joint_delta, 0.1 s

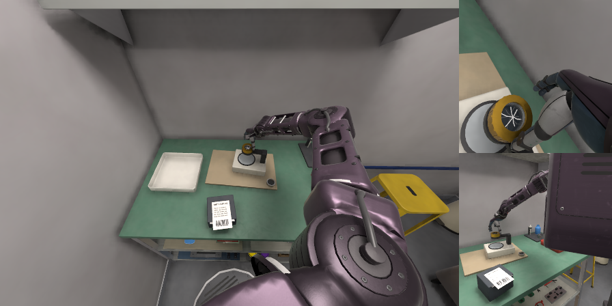R joints 87 61 -125 67 -101 22 -143, 556 -452 160, 0 0 -100, 97 -24 0, 78, tips 12 -9 103, 20 82 106, 5 82 106, -8 34 56, -18 33 49. Torso joints 813. Base. Head -33 47. Camera 116 -46 714, 57 -37 -73, -54 -84 0

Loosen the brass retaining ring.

R476460519412587503431490t500510502i500500500m500500500r500500500l500500500 B500500500
